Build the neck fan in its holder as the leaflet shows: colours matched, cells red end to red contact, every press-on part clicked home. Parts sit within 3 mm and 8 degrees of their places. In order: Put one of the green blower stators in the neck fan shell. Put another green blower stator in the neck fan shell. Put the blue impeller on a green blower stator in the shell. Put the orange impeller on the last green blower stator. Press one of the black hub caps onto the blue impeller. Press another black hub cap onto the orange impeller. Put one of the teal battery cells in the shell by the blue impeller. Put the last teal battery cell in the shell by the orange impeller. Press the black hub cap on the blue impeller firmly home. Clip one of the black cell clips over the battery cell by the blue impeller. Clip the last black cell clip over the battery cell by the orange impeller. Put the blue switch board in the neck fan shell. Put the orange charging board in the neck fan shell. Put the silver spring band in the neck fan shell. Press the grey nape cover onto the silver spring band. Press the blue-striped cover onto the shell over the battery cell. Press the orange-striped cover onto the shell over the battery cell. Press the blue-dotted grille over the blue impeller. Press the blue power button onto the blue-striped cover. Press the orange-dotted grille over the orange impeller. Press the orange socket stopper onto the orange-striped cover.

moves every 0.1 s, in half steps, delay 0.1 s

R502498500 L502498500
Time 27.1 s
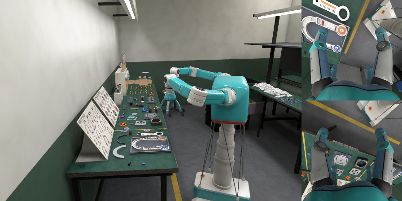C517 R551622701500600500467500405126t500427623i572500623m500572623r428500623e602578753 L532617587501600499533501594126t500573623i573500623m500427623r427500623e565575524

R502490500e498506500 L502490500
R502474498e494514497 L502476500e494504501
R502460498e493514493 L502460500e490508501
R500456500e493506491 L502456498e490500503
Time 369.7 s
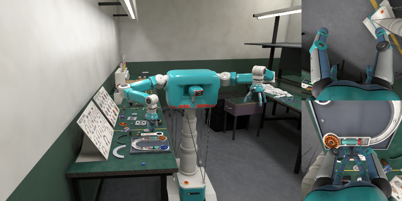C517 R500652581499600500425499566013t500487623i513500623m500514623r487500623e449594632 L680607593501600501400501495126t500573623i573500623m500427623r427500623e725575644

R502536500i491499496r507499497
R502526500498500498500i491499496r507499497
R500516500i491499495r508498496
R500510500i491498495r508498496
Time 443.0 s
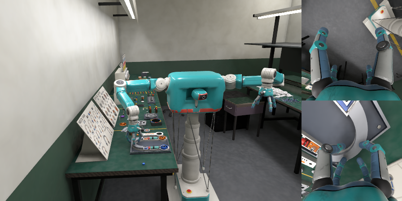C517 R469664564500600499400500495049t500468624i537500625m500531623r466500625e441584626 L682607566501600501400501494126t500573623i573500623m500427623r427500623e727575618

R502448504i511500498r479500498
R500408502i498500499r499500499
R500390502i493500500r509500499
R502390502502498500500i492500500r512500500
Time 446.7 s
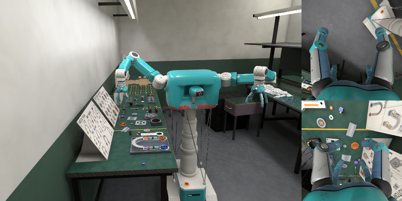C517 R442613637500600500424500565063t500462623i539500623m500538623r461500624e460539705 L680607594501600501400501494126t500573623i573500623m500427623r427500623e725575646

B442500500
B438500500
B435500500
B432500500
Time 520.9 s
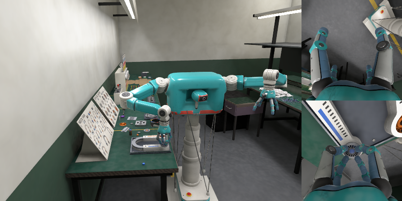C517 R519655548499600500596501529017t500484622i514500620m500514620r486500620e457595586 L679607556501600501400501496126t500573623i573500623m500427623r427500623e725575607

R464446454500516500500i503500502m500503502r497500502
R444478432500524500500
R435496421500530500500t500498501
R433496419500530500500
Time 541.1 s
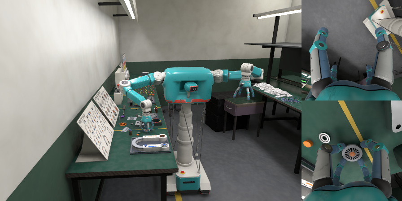C517 R489672622500600500595500530045t500472623i533500623m500530623r472500623e443595674 L676607629501600501400501496126t500573623i573500623m500427623r427500623e722575680

Rt500512496i485500496m500481494r515500495
Ri489500497
Rt500512496i489500497
R500498502m500483494
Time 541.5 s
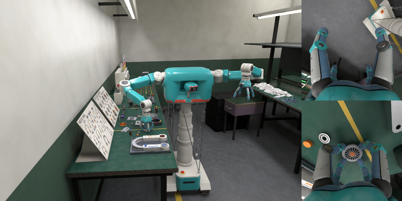C517 R489672622500600500595500530043t500472623i530500622m500529623r473500622e443595674 L676607629501600501400501496126t500573623i573500623m500427623r427500623e722575680

R500492502
R500478502
R502444500
R502416498500498500500
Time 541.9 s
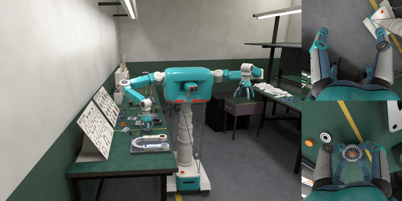C517 R489665622500600500595500530043t500472623i530500622m500529623r473500622e443592675 L676607629501600501400501496126t500573623i573500623m500427623r427500623e722575680

R509408489500492500500
R518420476500482500500
R535448453500462500500
R549476432500446500500
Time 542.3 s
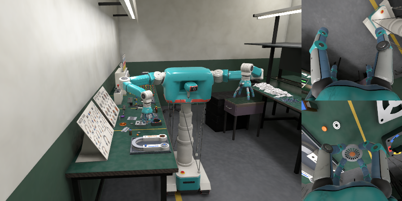C517 R494651614500600500587500549043t500472623i530500622m500529623r473500622e445587670 L676607629501600501400501496126t500573623i573500623m500427623r427500623e722575680

R558492423500438500500e553522425
R560496419500436500500e564516422
R560496419498436500500
R558496421498436500500
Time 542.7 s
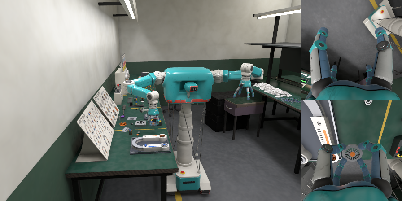C517 R506650599500600501560499580043t500472623i530500622m500529623r473500622e458591654 L676607629501600501400501496126t500573623i573500623m500427623r427500623e722575680

R558498421498436498500
R555504425498440500500
R539522447498458500500
R521538474498480500500
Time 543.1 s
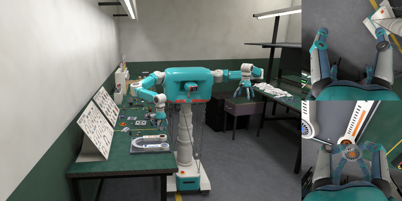C517 R517653584500600501523499597043t500472623i530500622m500529623r473500622e473594642 L676607628501600501400501496126t500573623i573500623m500427623r427500623e722575680

R507540493498492500500
R502530498
R500520502
R500510502
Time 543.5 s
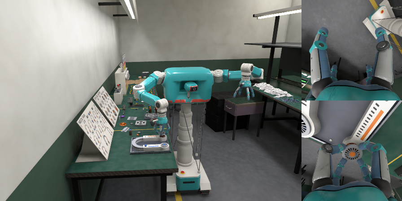C517 R518661583500600500520500598043t500472623i530500622m500529623r473500622e475597642 L676607629501600501400501496126t500573623i573500623m500427623r427500623e722575680

R500504502
hold
hold
R498498502
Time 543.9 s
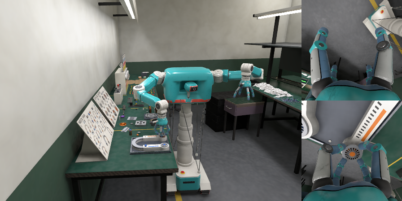C517 R518661583500600500520500598043t500472623i530500622m500529623r473500622e476598642 L676607629501600501400501496126t500573623i573500623m500427623r427500623e722575680

hold
hold
hold
hold
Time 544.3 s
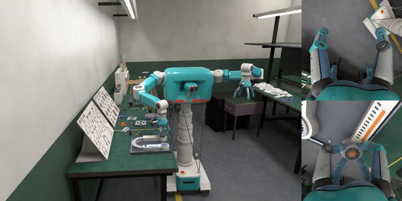C517 R518661583500600500520500598043t500472623i530500622m500529623r473500622e475598642 L676607629501600501400501496126t500573623i573500623m500427623r427500623e722575680

hold
R502496502
hold
hold
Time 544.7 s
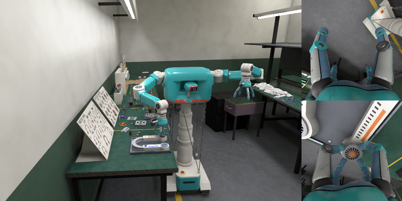C517 R518661583500600500520500598043t500472623i530500622m500529623r473500622e475598642 L676607629501600501400501496126t500573623i573500623m500427623r427500623e722575680

hold
R504498502502500500500
R508498503
R506498503502500500500
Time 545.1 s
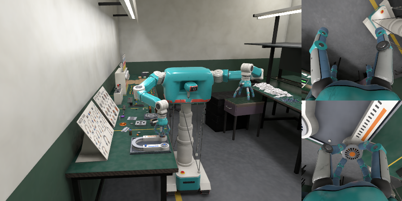C517 R519661583500600501520499598043t500472623i530500622m500529623r473500622e476598642 L676607629501600501400501496126t500573623i573500623m500427623r427500623e722575680

hold
R500504502
R500508500
R500508500
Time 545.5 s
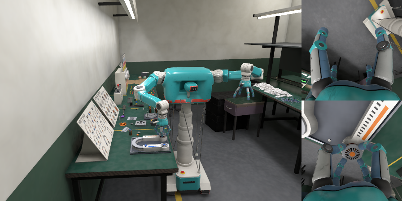C517 R519663583500600502520498598043t500472623i530500622m500529623r473500622e477599641 L676607629501600501400501496126t500573623i573500623m500427623r427500623e722575680

hold
R500500502
hold
hold
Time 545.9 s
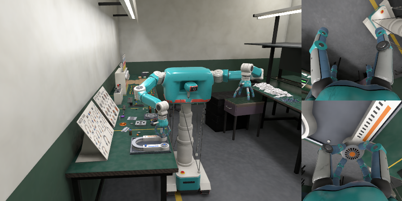C517 R519663583500600502520498598043t500472623i530500622m500529623r473500622e477599641 L676607629501600501400501496126t500573623i573500623m500427623r427500623e722575680

R500498502
hold
hold
Rt500506498i494500498m500491497r507500498
Rt500501500i499500500m500499500r501500500
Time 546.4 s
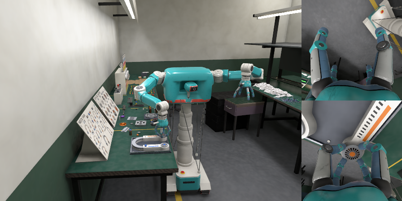C517 R519663583500600501520499598043t500472623i530500622m500529623r473500622e477599641 L676607629501600501400501496126t500573623i573500623m500427623r427500623e722575680

Rt500498500i502500500m500501500r499500500
Rt500497500i503500500m500502500r498500500
Rt500496500i503500500m500503500r497500500
Rr497500500
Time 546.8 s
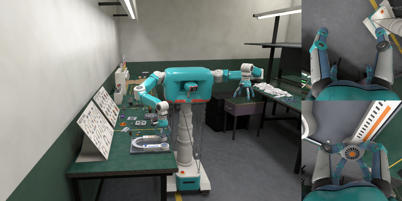C517 R519663583500600502520498598049t500469623i533500622m500531623r471500623e477599641 L676607629501600501400501496126t500573623i573500623m500427623r427500623e722575680

Ri501500500r497500500
Rt500499500i499500500r497500500
Rt500499500i499500501m500501500
hold
R500494502
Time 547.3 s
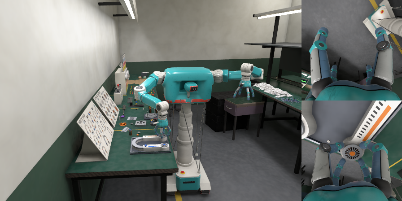C517 R519663583500600502520498598053t500467623i533500623m500533623r467500623e477599641 L676607629501600501400501496126t500573623i573500623m500427623r427500623e722575680

R500492502
R500484502
R500470502i501500500
R500462502r499500500
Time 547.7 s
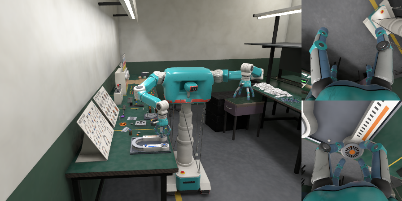C517 R519659583500600501520498598053t500467623i533500623m500534623r467500623e476598641 L676607629501600501400501496126t500573623i573500623m500427623r427500623e722575680

R502464502498500502500
R500472502t500499500
R500480502
R500488500
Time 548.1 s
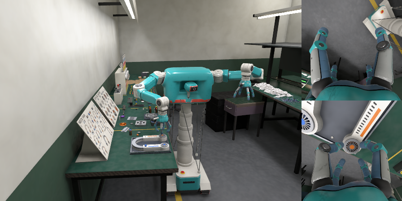C517 R519655583499600501520499598054t500466623i534500623m500534623r466500623e476595641 L676607629501600501400501496126t500573623i573500623m500427623r427500623e722575680

R500492500
hold
hold
hold
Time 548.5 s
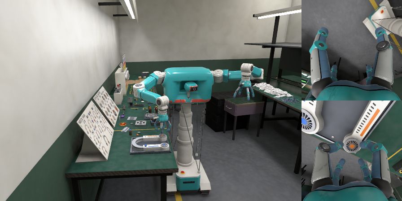C517 R519654583500600501520499598054t500466623i534500623m500534623r466500623e476594641 L676607629501600501400501496126t500573623i573500623m500427623r427500623e722575680

hold
R500500502t500508500i492500500m500492500r508500500
R500504502t500512500i488500500m500488500r511500500
R500508502t500511500r511500500
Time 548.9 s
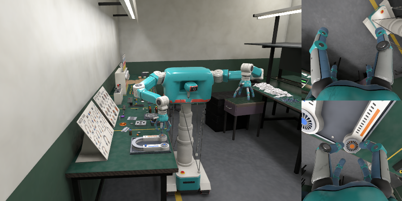C517 R519655583500600501520499598038t500474623i526500623m500526623r473500623e476595641 L676607629501600501400501496126t500573623i573500623m500427623r427500623e722575680

R498508502t500504498i493500498m500493498r506500498
R498506502t500503500i497500500m500497500r502500500
R498506502t500504499i494500498m500494498r505500499
R500508504t500511496i486500494m500486494r513500495
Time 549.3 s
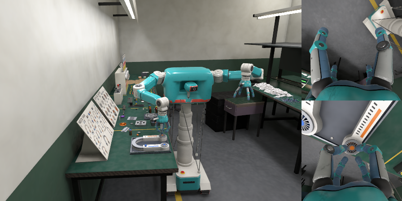C517 R518657583500600501520500598026t500480622i520500622m500520622r479500622e476596641 L676607629501600501400501496126t500573623i573500623m500427623r427500623e722575680

R500508504t500501500i498500500m500498500r501500500
R500506502t500497502i504500502m500504502r497500502
R500506500
R500508502t500497501m500505502
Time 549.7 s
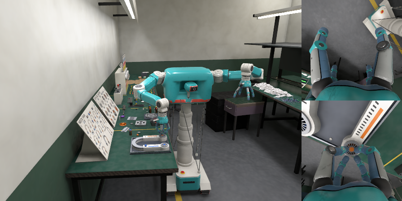C517 R519659583499600501520499598026t500480623i519500622m500519622r479500623e476597641 L676607629501600501400501496126t500573623i573500623m500427623r427500623e722575680

R500508502
R500506502
R500506500
R500504500
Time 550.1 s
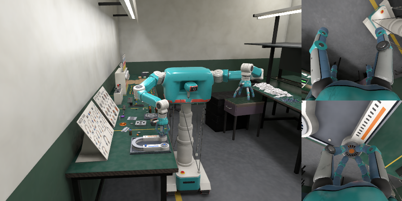C517 R519661583499600501520499598029t500478623i521500623m500521623r479500623e476598642 L676607629501600501400501496126t500573623i573500623m500427623r427500623e722575680

R500502502
hold
hold
R500506502
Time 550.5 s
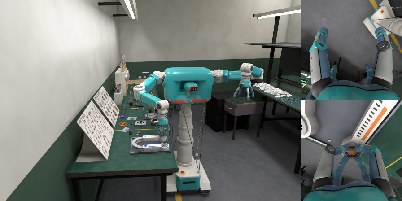C517 R519661583500600501520500598029t500478623i521500623m500521623r479500623e476598642 L676607629501600501400501496126t500573623i573500623m500427623r427500623e722575680

R500512502
R498518502
R498524502
R498526502
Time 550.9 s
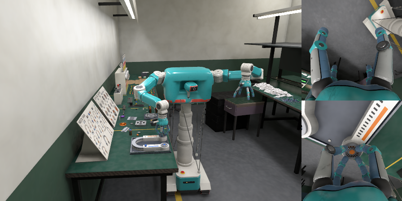C517 R519662583500600500520500598029t500479623i521500623m500521623r479500623e476598642 L676607629501600501400501496126t500573623i573500623m500427623r427500623e722575680

R498526502i501500501
Rt500500501
Rt500502499i498500499m500497499r503500499
Rt500505498i493500497m500492497r508500497
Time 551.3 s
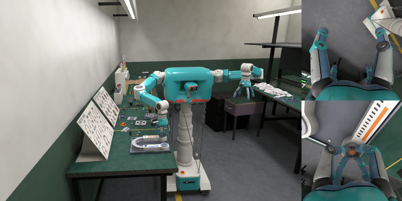C517 R519662583500600500520500598029t500479623i520500623m500522622r479500623e476598642 L676607629501600501400501496126t500573623i573500623m500427623r427500623e722575680

Rt500507497i490500496m500489496r511500496
R500516504t500505499i493500498m500493498r506500498
R502506504i492500498m500496499r504500499
R504500502t500502500i493500498m500498499r502500499
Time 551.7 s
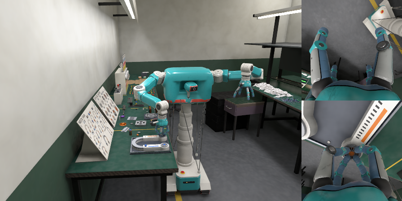C517 R518663583499600500520500598016t500484621i518500621m500513620r487500620e476598642 L676607629501600501400501496126t500573623i573500623m500427623r427500623e722575680

R504496502t500503499i491500497m500497499r503500499
R504496502500500498500t500501500i494500498m500499500r501500500
Rt500499501i496500499m500503502r497500502
R506496503t500493503i505500502m500510504r490500504
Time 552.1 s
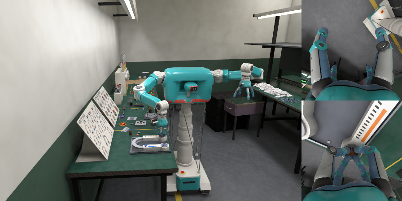C517 R518662583499600500520500598014t500485621i517500622m500512619r488500620e476598642 L676607629501600501400501496126t500573623i573500623m500427623r427500623e722575680

Ri505500502
Ri505500502
R500506502t500496501i504500501
R498514500i504500501r498500501
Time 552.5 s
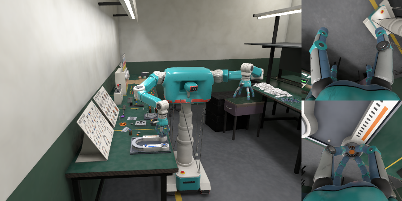C517 R519662583500600500520500598027t500480622i520500623m500520622r480500622e476598642 L676607629501600501400501496126t500573623i573500623m500427623r427500623e722575680

R498520502t500496501r498500501
R498526500r497500501
R498530500t500496502i504500502m500502501
R498532500t500495502m500502502r496500502
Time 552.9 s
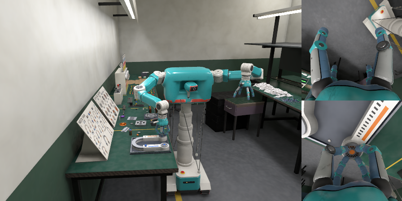C517 R519662583500600499520501598027t500480622i521500622m500521622r480500622e477599642 L676607629501600500400501496126t500573623i573500623m500427623r427500623e722575680

Ri505500502
hold
Rt500494503i505500503r495500503
Rm500503503
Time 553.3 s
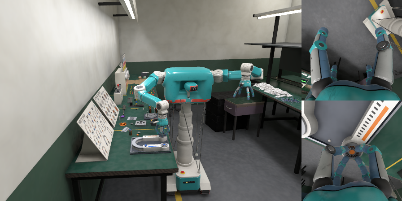C517 R519662583500600500520501598027t500480622i521500622m500521622r480500622e477599642 L676607629501600501400501496126t500573623i573500623m500427623r427500623e722575680

R498522502r494500503
R498514502t500493503i506500503
R498506502
R498500502r493500502
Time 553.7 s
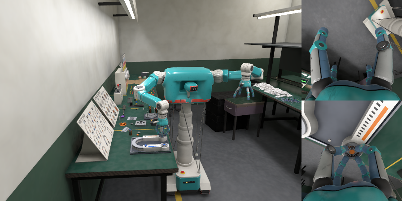C517 R519662583500600500520500598028t500479623i521500623m500520623r479500623e476598642 L676607629501600501400501496126t500573623i573500623m500427623r427500623e722575680

Rm500504502
Rt500499500
R498502502t500504498r499500500
Ri505500501r503500499
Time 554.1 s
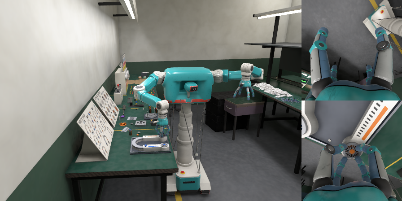C517 R519662583500600500520500598033t500475624i522500624m500521624r474500625e476598642 L676607629501600501400501496126t500573623i573500623m500427623r427500623e722575680

R498500502t500504499i501500500m500499500r504500499
R498494502t500506498i492500497m500492497r510500497
R496482502t500510496i484500493m500484493r516500493
R491452505500498500500t500514494i477500489m500479489r521500490
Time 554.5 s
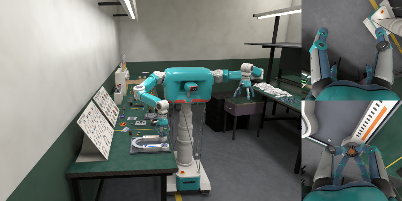C517 R518659583500600501520499598013t500485621i513500620m500511620r487500620e476597642 L676607628501600501400501496126t500573623i573500623m500427623r427500623e722575680

R483428510500492500500t500498502i504500502m500505502r497500502
R460444522500480500500
R439476530500470500500t500492504m500512505
R426496537500464500500
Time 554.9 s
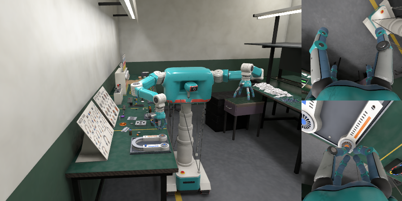C517 R510650587499600500507500600022t500482623i518500623m500517623r482500623e468592646 L676607629501600501400501496126t500573623i573500623m500427623r427500623e722575680

R424498537500462500500t500499500
R424498537500464500500r499500500
R426498537500464498500
R424498537500464498500
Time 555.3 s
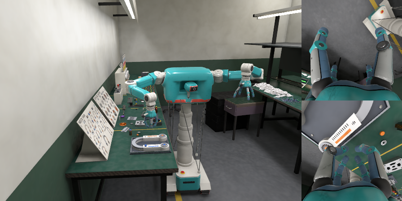C517 R492650595500600500476500597025t500481623i520500623m500519623r480500623e455589656 L676607629501600501400501496126t500573623i573500623m500427623r427500623e722575680

R424498535500464500500
R426498535500464500500
R428502533500464500500
R443522529500472500500
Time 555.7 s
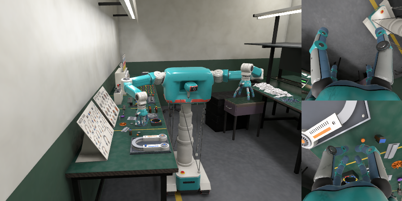C517 R478651602500600500454500589025t500481623i520500623m500520623r480500623e447586667 L676607629501600501400501496126t500573623i573500623m500427623r427500623e722575680

R462540518500482500500
R481544510500490500500
R494538503
R500526500
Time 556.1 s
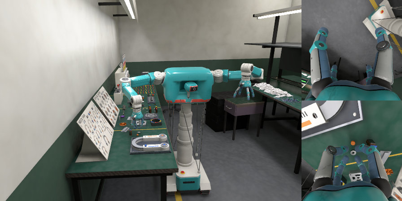C517 R473660604500600500446500584025t500481623i520500623m500520623r480500623e445588670 L676607629501600501400501496126t500573623i573500623m500427623r427500623e722575680

R500514500
R500508502
hold
hold
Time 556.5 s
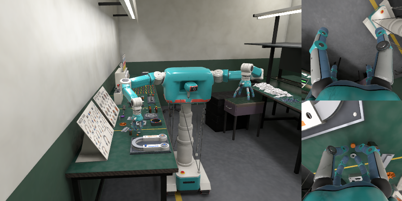C517 R472662604500600500446500584025t500481623i520500623m500520623r480500623e445590670 L676607629501600501400501496126t500573623i573500623m500427623r427500623e722575680

hold
hold
R498506500
R496516500
